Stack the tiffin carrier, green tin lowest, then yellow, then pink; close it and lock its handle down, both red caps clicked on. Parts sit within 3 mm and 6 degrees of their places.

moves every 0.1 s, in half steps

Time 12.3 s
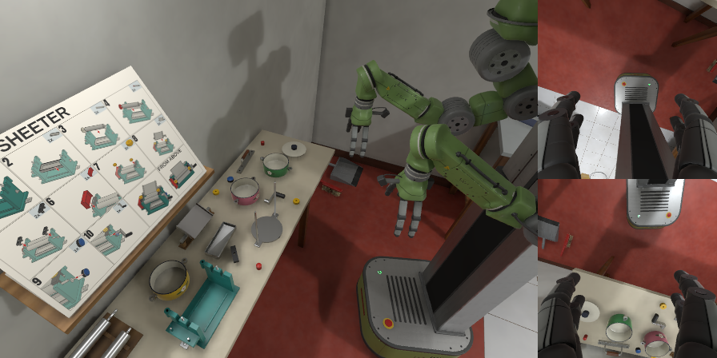C545 R573669468500600500489500401126t518426647i518574647m482574647r482426647e643634453 L588669384500600500511500599126t518574647i518426647m482426647r482574647e650634347

R502500499 L502500499
B502501496
B509505487
B517510475
B526514462
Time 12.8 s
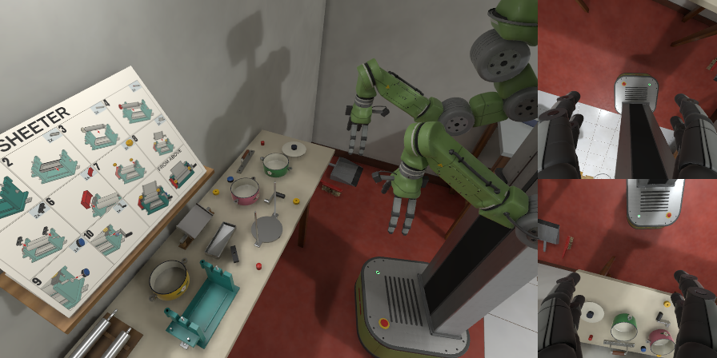C545 R573668471499600500484500401126t518426647i518574647m482574647r482426647e642634452 L583668386500600500516500599126t518574647i518426647m482426647r482574647e644634346

B534517451
B540521442
B545523435
B549524429
B551525426
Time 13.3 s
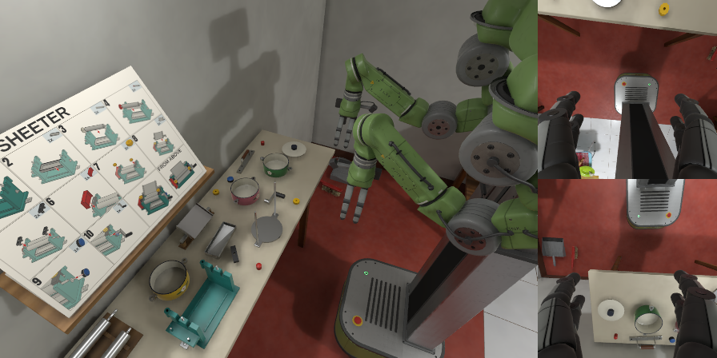C545 R566669483500600500461500408126t518426647i518574647m482574647r482426647e630634448 L555669398500600500539500592126t518574647i518426647m482426647r482574647e608634345

R499500503 B551525425
B550525427
B548524430
B544522436
B538519444
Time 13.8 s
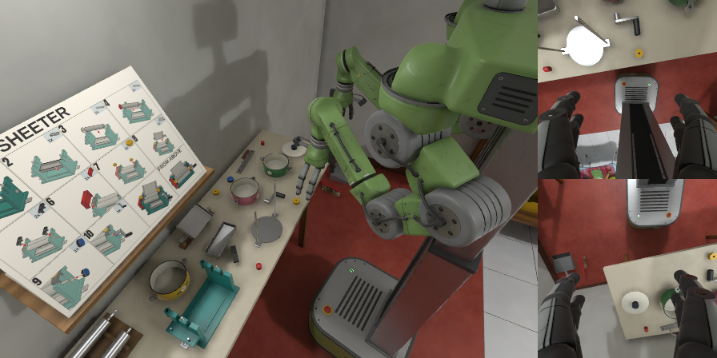C545 R562669498500600500438500422126t518426647i518574647m482574647r482426647e615634448 L530669419501600500562500578126t518574647i518426647m482426647r482574647e567634354

B531516454
B524513465
B515509477
B507504489
hold
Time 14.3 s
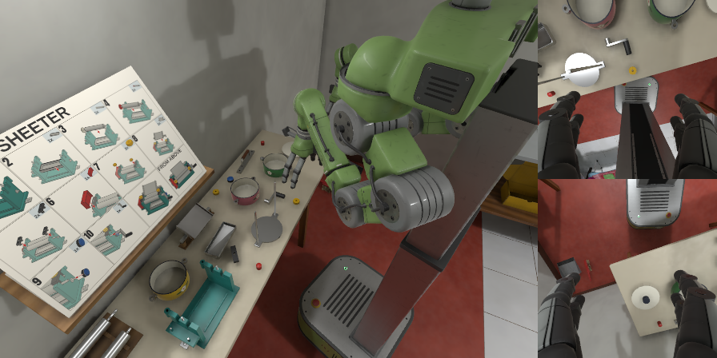C545 R563669504500600500431500428126t518426647i518574647m482574647r482426647e610634448 L523669428500600500569500572126t518574647i518426647m482426647r482574647e550634361

hold
hold
hold
hold
hold
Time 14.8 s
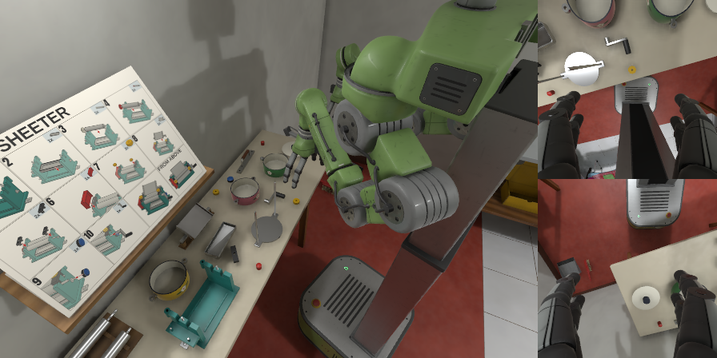C545 R563669504500600500431500428126t518426647i518574647m482574647r482426647e609634449 L523669428500600500569500572126t518574647i518426647m482426647r482574647e550634362

hold
hold
hold
R497502498501494498500t500504500i500496500m500496500r500504500 L499500497503494502500t500495500i500505500m500505500r500495500
R485506497503486499500t500503501i500496502m500496502r500504502 L495502497507488504500t500497501i500505502m500505502r500495502
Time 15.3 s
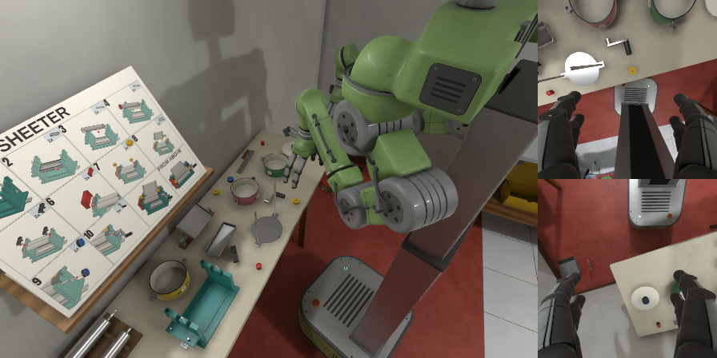C545 R562669504501600501433501426126t518428647i518571647m482571647r482429647e609634449 L523669428499600502567499574126t518571647i518429647m482429647r482571647e550634361

R463516497504478498500t500508503i500488504m500488504r500512504 L482508495511482505500t500492503i500513504m500513504r500487504
R445526497505474496500t500501500i500499500m500499500r500501500 L468512494516476508500t500499500i500500499m500500499r500500499
R427534495507470497500t500505501i500492501m500492501r500508501 L458518491517472511500t500495501i500508501m500508501r500492501
R416538493508468498500t500509501i500486502m500486502r500514502e459522519 L451522491516470513500t500491501i500514502m500514502r500486502e507530497
R410540491506466499500t500498499i500504498m500504498r500496498 L444524490515470514500t500502499i500498499m500498499r500502499
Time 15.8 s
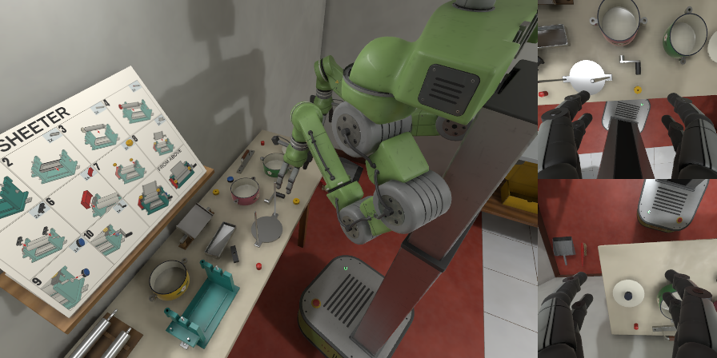C545 R544678503503600506456507411105t518437649i518559650m482559650r482441650e601639454 L512673427488598514547493588105t518563649i518442650m482442650r482558650e553645359

R411540487504466501500t500500499i500501499m500501499r500499499 L441526488515470514500t500504498i500492498m500492498r500507498
R411534480501466503500t500494498i500510497m500510497r500490497 L436526489513472516500i500489497m500489497r500511497
R412530471495466504500 L434528488512472518500
R413526465493466503500t500497499i500505498m500505498r500495498 L432530487512470518500
R414522460493466503500 L429530487511470517500
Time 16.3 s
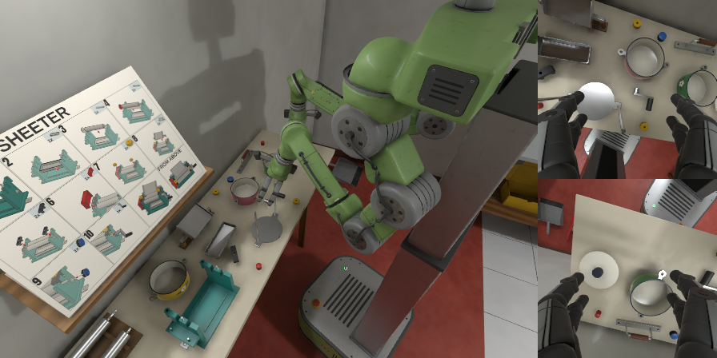C545 R519687496502600504487504401121t518431647i518568647m482568647r482432647e586642458 L493681424469593520522487597121t518569647i518431647m482431647r482568647e557655358

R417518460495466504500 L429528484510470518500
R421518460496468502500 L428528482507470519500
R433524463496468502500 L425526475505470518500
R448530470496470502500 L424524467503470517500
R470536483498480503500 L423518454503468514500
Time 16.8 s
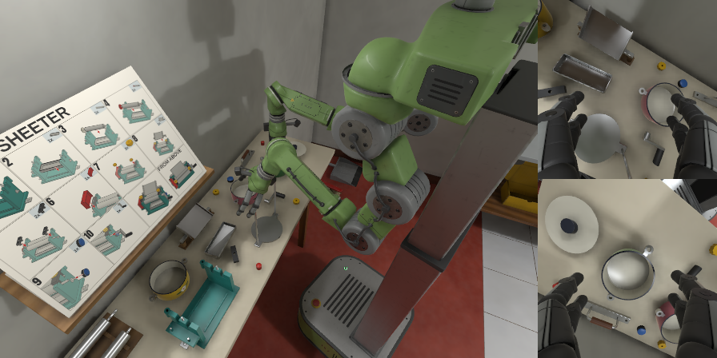C545 R501693487501600501514501401122t518431647i518569646m482569646r482431646e572641459 L473688418452587515499483598121t518569647i518431647m482431647r482568647e558660362

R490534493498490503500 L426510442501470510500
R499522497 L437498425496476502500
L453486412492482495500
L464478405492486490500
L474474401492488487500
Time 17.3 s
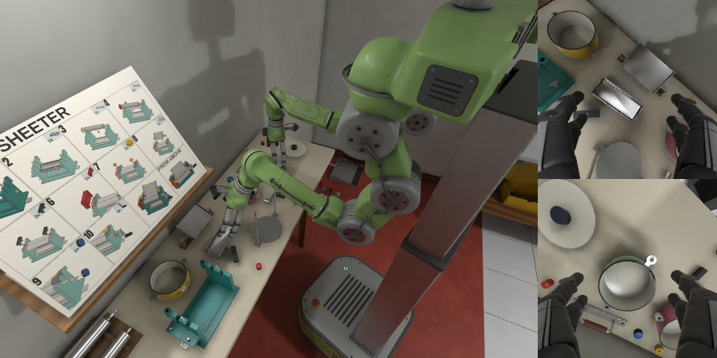C545 R500698486500600500518500402122t518431647i518569646m482569646r482431646e572642459 L456687394452588501477486596121t518569647i518431647m482431647r482569647e554661369

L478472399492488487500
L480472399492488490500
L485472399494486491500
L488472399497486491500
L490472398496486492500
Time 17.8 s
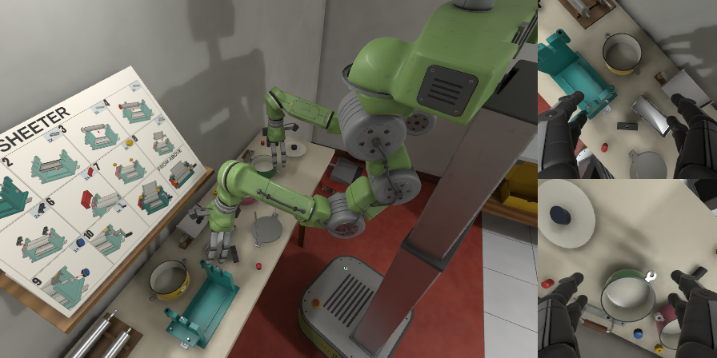C545 R500698486500600500518500402122t518431647i518569646m482569646r482431646e572642459 L450679366460592493464492593121t518569647i518431647m482431647r482569647e545658372

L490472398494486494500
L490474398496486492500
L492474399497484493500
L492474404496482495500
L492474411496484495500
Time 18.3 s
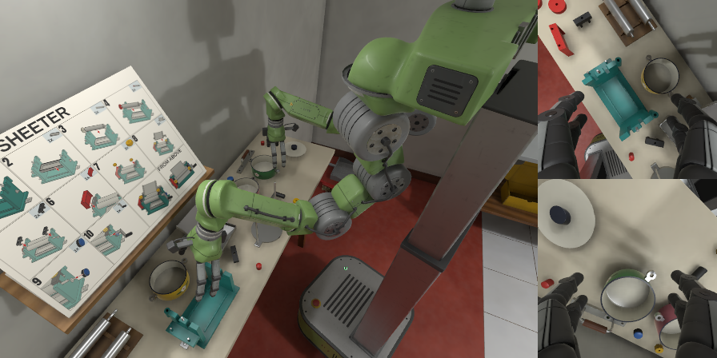C545 R500698486500600500518500402122t518431647i518569646m482569646r482431646e572642459 L447673339468593485451497587121t518569647i518431647m482431647r482569647e533653368

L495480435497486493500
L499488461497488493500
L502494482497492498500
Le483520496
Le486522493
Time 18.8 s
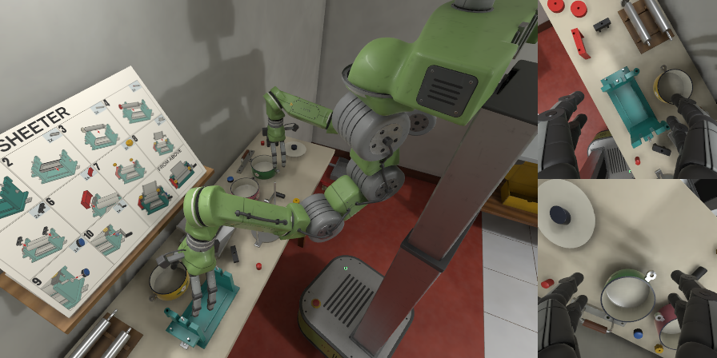C545 R500698486500600500518500402122t518431647i518569646m482569646r482431646e572642459 L447671331472594481445500583121t518569647i518431647m482431647r482569647e527651365

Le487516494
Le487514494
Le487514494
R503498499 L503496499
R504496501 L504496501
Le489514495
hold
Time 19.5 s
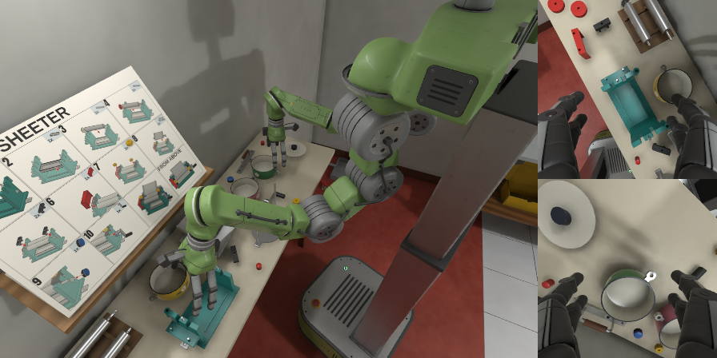C545 R500698486500600500518500402122t518431647i518569646m482569646r482431646e572642459 L447671331472594481445500583121t518569647i518431647m482431647r482569647e527652365

R503500499 Le491508496
hold
R494500498
R480500494
R463502490500502500500
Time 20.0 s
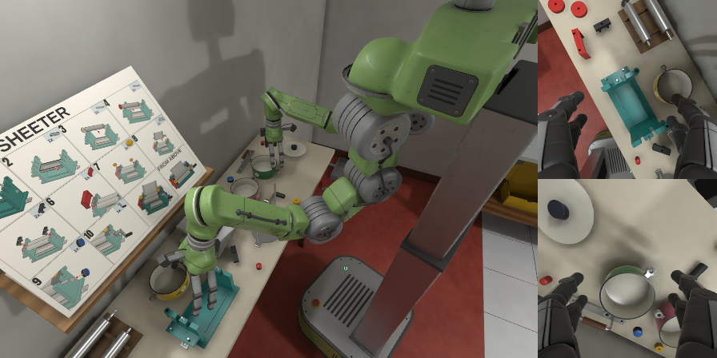C545 R497698485500600500518500402122t518431647i518569646m482569646r482431646e570642459 L447671331472594481445500583121t518569647i518431647m482431647r482569647e526653365

R452504490502504501500
R453512491502504501500
R467526492500502500500
R483536496
R496542499 L504496501
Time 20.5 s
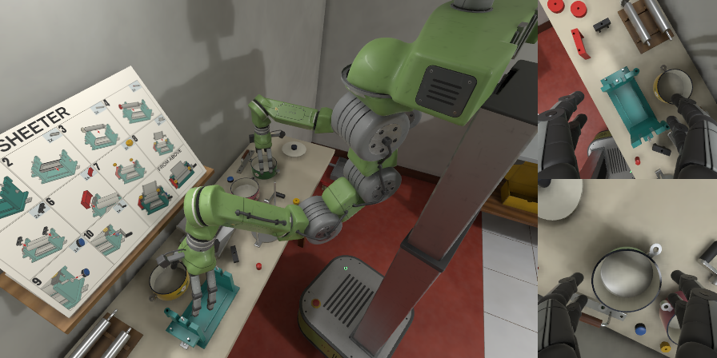C545 R487704483501600500516500401122t518431647i518569646m482569646r482431646e560639460 L447671331472594481445500583121t518569647i518431647m482431647r482569647e526653365

R503542499t500507500i500494500m500494500r500506500
R504536501t500512500i500488500m500488500r500512500
R503524499t500512500i500488500m500488500r500512500
R503510499t500508500i500490500m500490500r500510500
Rt500494500i500498500m500498500r500502500
Rt500500502i500489502m500489502r500510502
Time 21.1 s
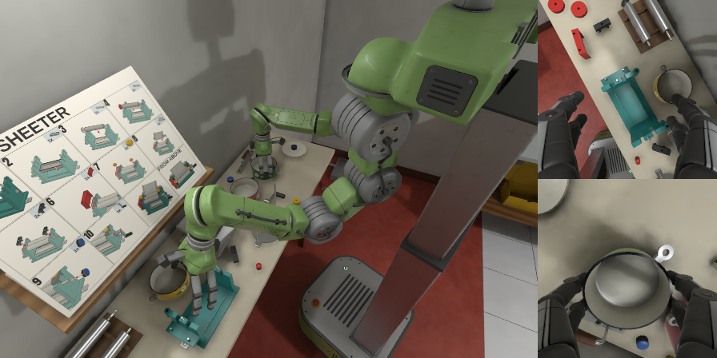C545 R487712483500600500516500401102t518441647i518559646m482559646r482441646e560641460 L447671331472594481445500583121t518569647i518431647m482431647r482569647e526653365

Rt500508502i500480502m500480502r500520502
Rt500515502i500475501m500475501r500527501
hold
Rm500476500
R503490499500504500500t500512501i500476500
R501470498500508500500
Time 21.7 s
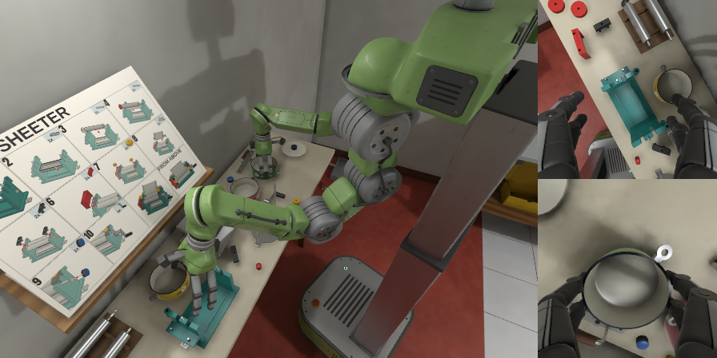C545 R487712483500600500515500401100t519441648i518557647m482557647r482441646e560641460 L447671331472594481445500583121t518569647i518431647m482431647r482569647e526653365

R494446487502516501500
R490430472502526501500
R484430459500532500500
R478440450500534500500
R474448442500536500500
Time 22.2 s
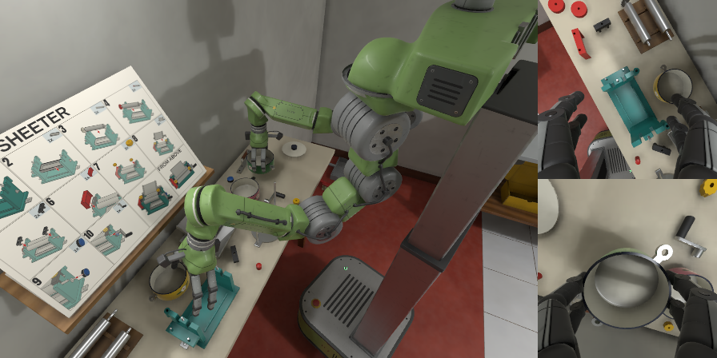C545 R483696475500600501490501400100t519441648i518557647m482557647r482441646e558637456 L447671331472594481445500583121t518569647i518431647m482431647r482569647e526653365

R474456437498536499500
R471458431498536499500
R470462425500536500500
R468462417499536502500
R467464409499534502500
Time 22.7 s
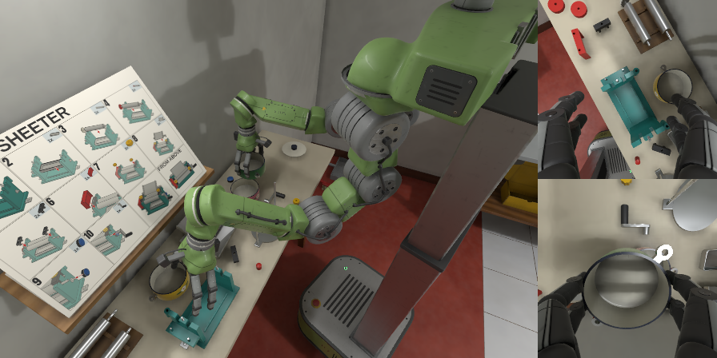C545 R474685455500600500457500410100t519441648i518557647m482557647r482441646e551631448 L447671331472594481445500583121t518569647i518431647m482431647r482569647e526653365

R470466406500534500500
R476466405500536500500
R488464409499536502500
R505460412499536502500
R525458418499536502500
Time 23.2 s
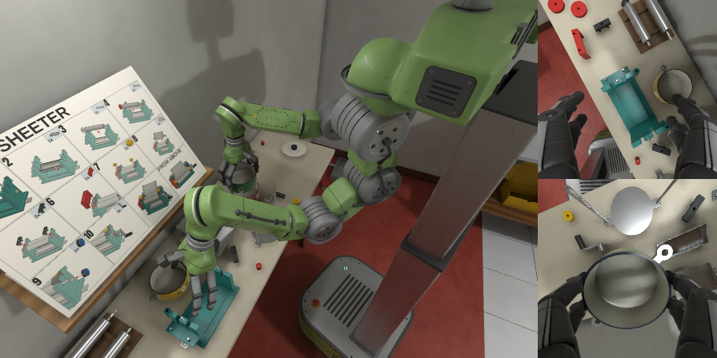C545 R469676429500600501429501430100t519441648i518557647m482557647r482441646e545624436 L447671331472594481445500583121t518569647i518431647m482431647r482569647e526653365

R544456426499536502500
R559456431498534499500
R571456436498534499500e544500474 Le498502499
R572464445500536500500
R566474455501534498500
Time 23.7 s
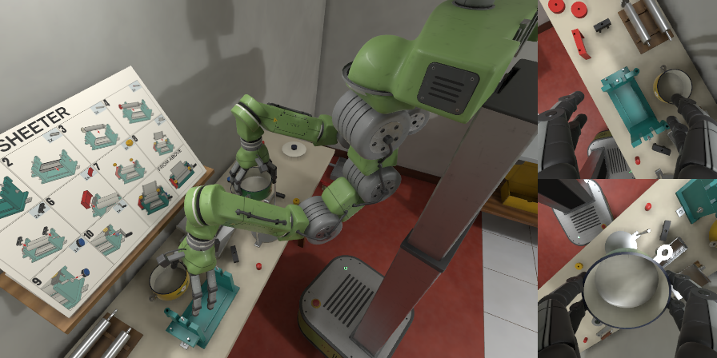C545 R484664411499600500409499458100t519441648i518557647m482557647r482441646e556626428 L447671331472594481445500583121t518569647i518431647m482431647r482569647e526653365

R549488465499528497500
R528498480498520499500
R513504494498512499500
R507502500
R504500501501500498500
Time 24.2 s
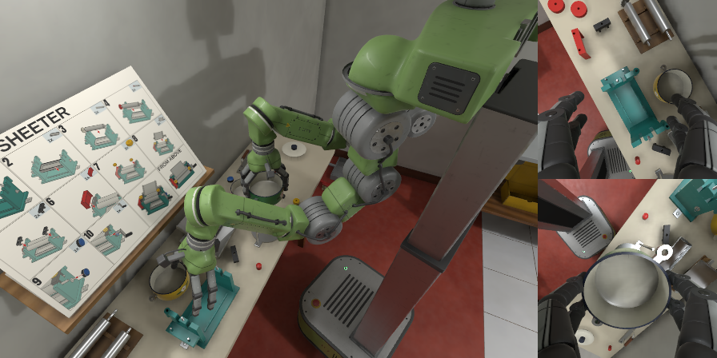C545 R491664405500600500403500474100t519441648i518557647m482557647r482441646e560628427 L447671331472594481445500583121t518569647i518431647m482431647r482569647e526653365

hold
hold
R504516501
R503536502502498501500e504520501
R501542503e506518502
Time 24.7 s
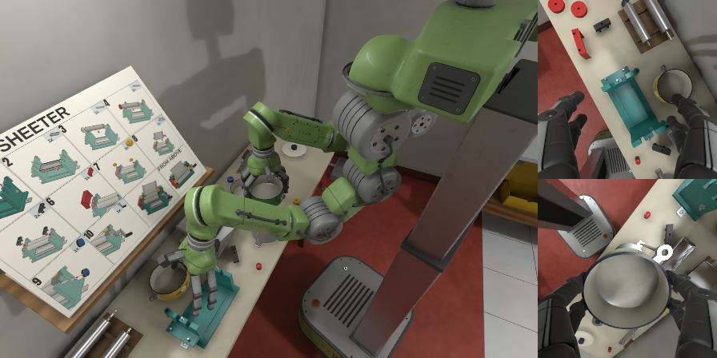C545 R491668406500600501404500473100t519441648i518557647m482557647r482441646e561630426 L447671331472594481445500583121t518569647i518431647m482431647r482569647e526653365

R502540501e508514503
R503534499
R503528499
R504536501
R504552501
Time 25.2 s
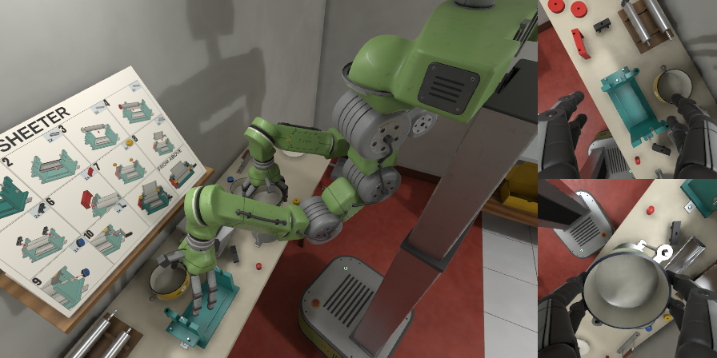C545 R491679406500600501404500473100t519441648i518557647m482557647r482441646e562635427 L447671331472594481445500583121t518569647i518431647m482431647r482569647e526653365

R503564499
R503570499
R503574502
R503574502
R503570499
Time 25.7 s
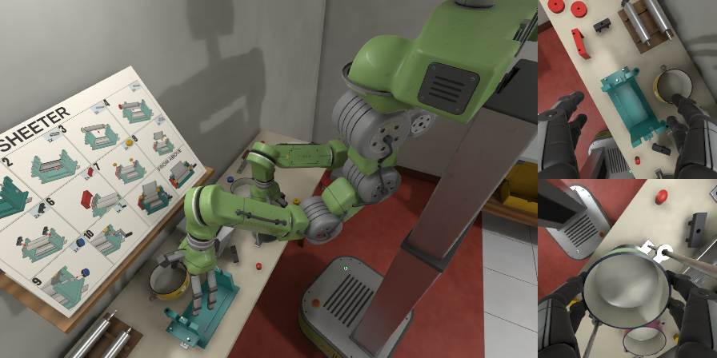C545 R491697406500600501404501473100t519441648i518557647m482557647r482441646e564643428 L447671331472594481445500583121t518569647i518431647m482431647r482569647e526653365

R503566499
R504550501
R503528499t499509501i501482501m501482501r501520501
R503512499t500503501i500494501m500494501r500507501
Rt500499500i500501500m500501500r500499500
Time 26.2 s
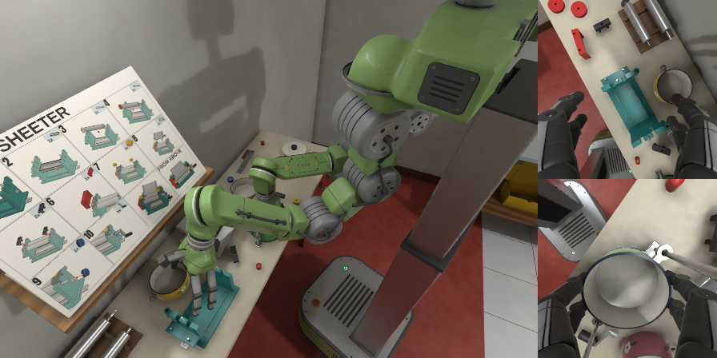C545 R490710405500600501404500473101t519440648i518557647m482557647r482441646e564646428 L447671331472594481445500583121t518569647i518431647m482431647r482569647e526653365

Rt500499500i500501500m500501500r500499500
Rt500498500i500502500m500502500r500498500
Rt500498500i500502500m500502500r500498500
R503500502t500495500i500507500m500507500r500495500
Rt500494499i500507500m500507500r500494500
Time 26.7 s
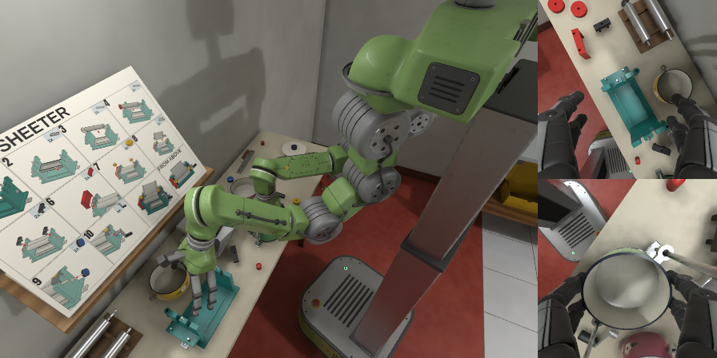C545 R491711406500600501404500473109t519436647i518561647m482561647r482437646e565646428 L447671331472594481445500583121t518569647i518431647m482431647r482569647e526653365

Rt500497499r500496500
hold
Rm500501500
hold
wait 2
R503478499
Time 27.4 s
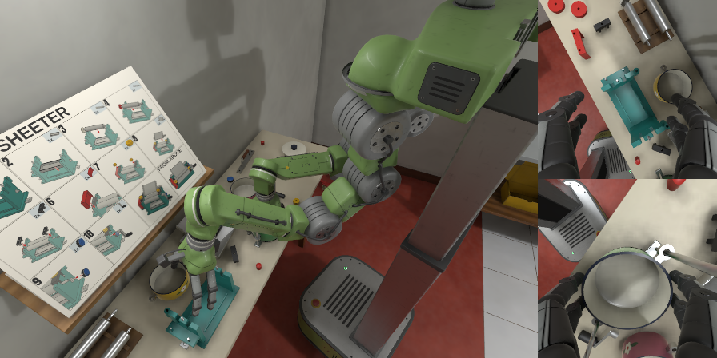C545 R491711406500600501404500473117t519433646i518567647m482567647r482433646e565646428 L447671331472594481445500583121t518569647i518431647m482431647r482569647e526653365

R503456499t500503500i500497500m500497500r500504500
R503434499t500509500i500492500m500492500r500509500
R503416499t500512500i500488500m500488500r500513500
R503402499t500510500i500488500m500489500r500513500
R502396501t500506500i500488500m500489500r500513500
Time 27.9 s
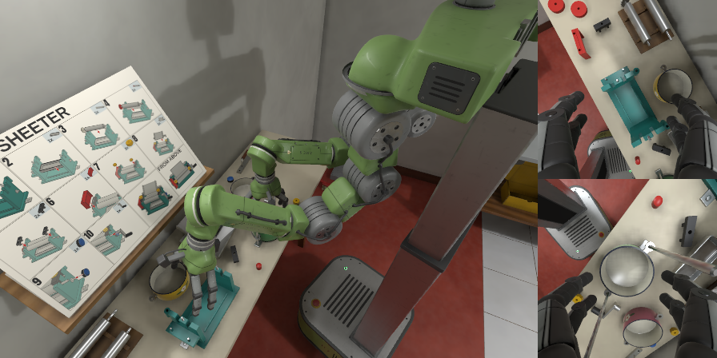C545 R491689406499600501404499473092t519445647i518554647m482555647r482447646e564642427 L447671331472594481445500583121t518569647i518431647m482431647r482569647e526653365

R502394501t500504500i500488500m500488500r500513500
R504400508501496498500t500504500i500488500m500488500r500513500
R512436539501486498500t500506500i500488500m500488500r500513500
R521476574500478500500t500508500i500488500m500488500r500512500
R526510591498476499500t500509500i500490500m500489500r500505500e534498544 Le498502499
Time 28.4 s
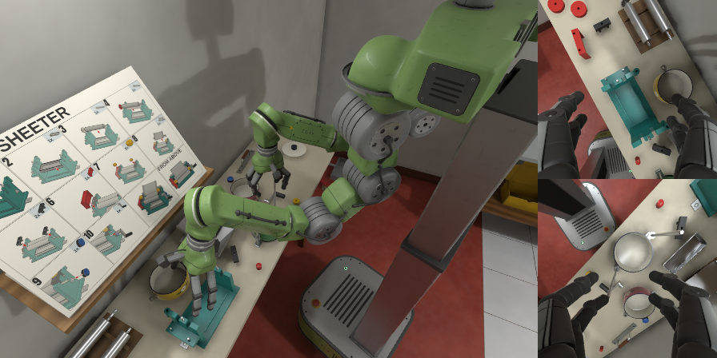C545 R493672414499600501407499464070t519453647i518538647m482539647r482464646e565634431 L447671331472594481445500583121t518569647i518431647m482431647r482569647e526653365

R528530595501478498500t500509500i500495500m500495500r500505500
R534538594501478498500t500510500i500496500m500495500
R541534591501478498500t500501500m500498500r500502500
R547524588503478499500t500504500i500490499m500490499r500508499
R554518586502478501500i500499500m500499500r500501500
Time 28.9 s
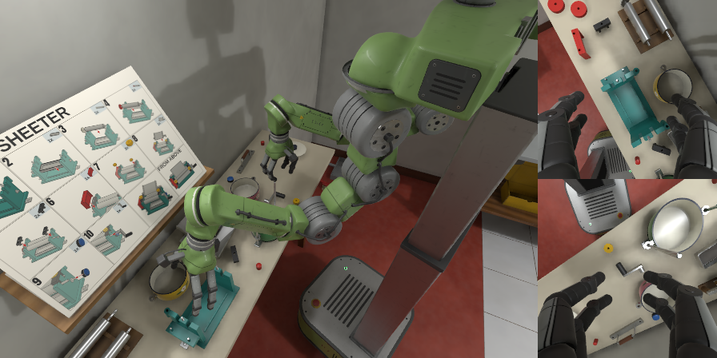C545 R504681442499600501418500443049t519463647i518528646m482529646r482471646e577639442 L447671331472594481445500583121t518569647i518431647m482431647r482569647e526653365

R560512583500480500500t500505500
R566508582501480498500t500502500i500503500m500502500r500498501
R569504581501480498500t500504500i500502500m500502500r500498500
R569504581501482498500r500499500
R568504578501484498500
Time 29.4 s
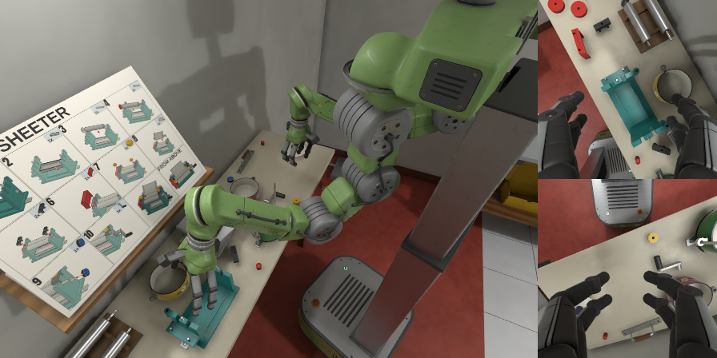C545 R521683464499600500430499429046t519468647i518531647m482531647r482469646e593641447 L447671331472594481445500583121t518569647i518431647m482431647r482569647e526653365

R568502578501486498500
R570502579503490499500
R570504579503492499500
R568504576501492498500
R562502569501492498500
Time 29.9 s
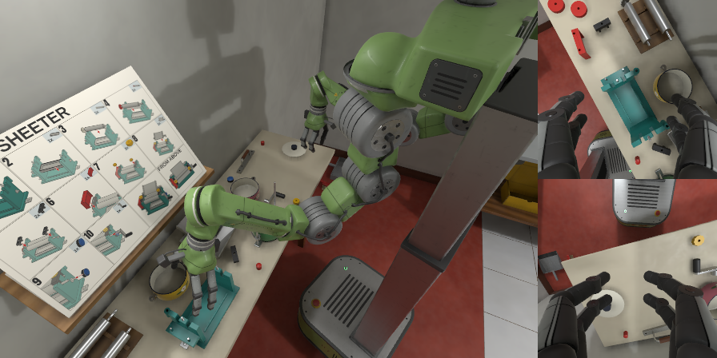C545 R538684484499600500437499423046t519469647i518531647m482531647r482469646e604641448 L447671331472594481445500583121t518569647i518431647m482431647r482569647e526653365

R549502553501492498500
R532500535501494498500
R517500518
R507500504
hold
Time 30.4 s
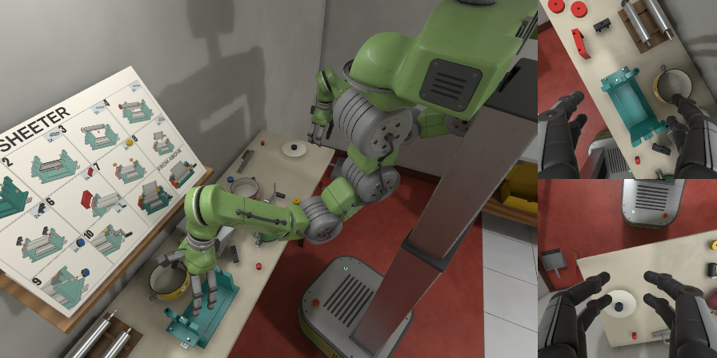C545 R545684492500600500440500420046t519469647i518531647m482531647r482469646e606640449 L447671331472594481445500583121t518569647i518431647m482431647r482569647e526653365

hold
R503498499
R503488499e500502500 L503488499e500488500
R503472499e501468498 L503472499e500470500
R502460501e504446498 L503458499e498460499
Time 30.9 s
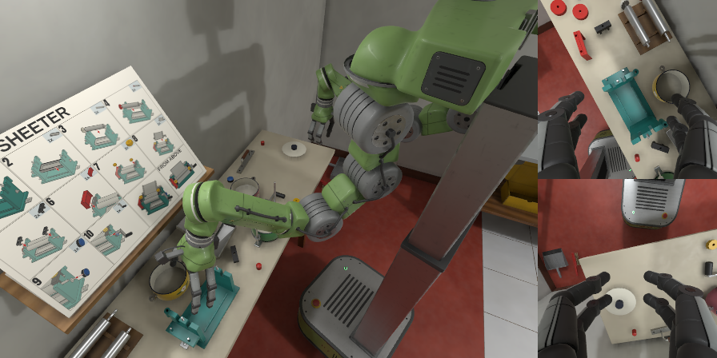C545 R545680492500600500440500420046t519469647i518531647m482531647r482469646e606637449 L447667331472594481445500583121t518569647i518431647m482431647r482569647e526650365

R503458499e501452498 L503456499e498458499
R503466499e501466498 L504466501e500466500
R503480499 L504480501e498480499
Le498494499
hold
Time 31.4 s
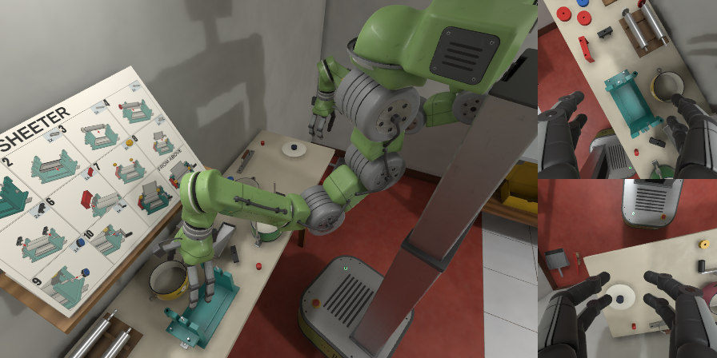C545 R545674492500600500440500420046t519469647i518531647m482531647r482469646e607629449 L447661331472594481445500583121t518569647i518431647m482431647r482569647e526643365

hold
hold
hold
B503505507
B508517521
R497500498 L497502498 B514531538
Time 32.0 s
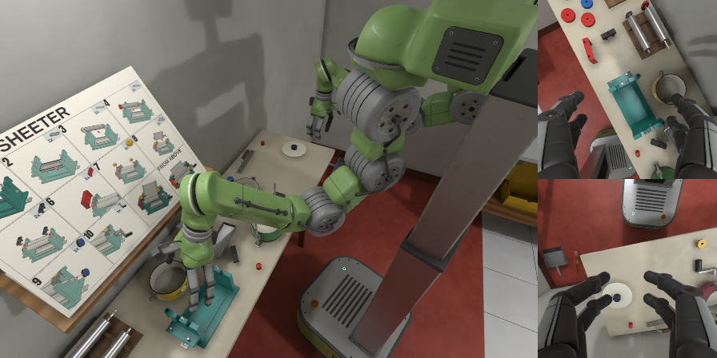C545 R541674490499600500442499418046t519469647i518531647m482531647r482469646e602629448 L447659327472594480442500582121t518569647i518431647m482431647r482569647e524643362

B519541551
B521545556
L489506494501500498500 B519543552
B515533540
B509519524
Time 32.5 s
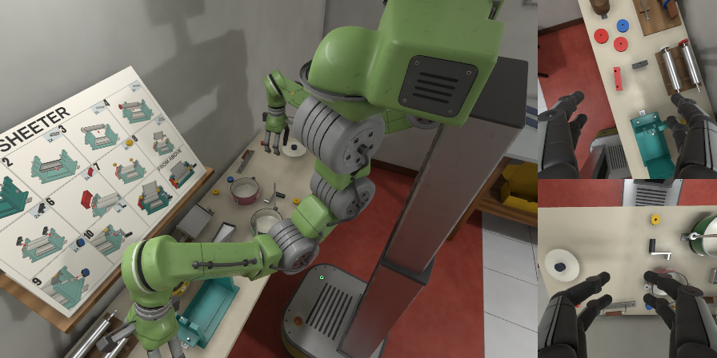C545 R498674466501600501459501409046t519469647i518531647m482531647r482469646e570629438 L436662288477594476428500570121t518569647i518431647m482431647r482569647e509643339

hold
hold
hold
hold
hold
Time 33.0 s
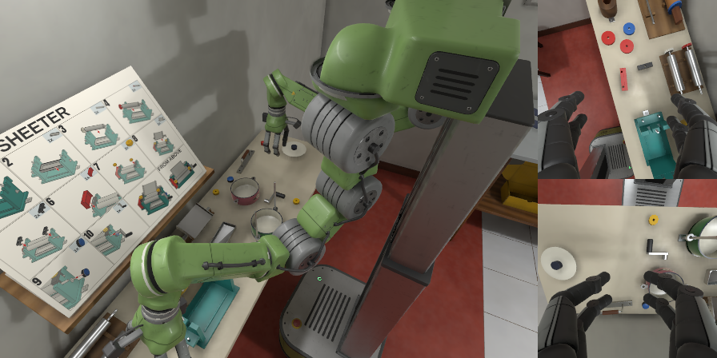C545 R500674467499600500460499408046t519469647i518531647m482531647r482469646e568629438 L441659288476594475427500569121t518569647i518431647m482431647r482569647e509643338

hold
hold
hold
hold
hold
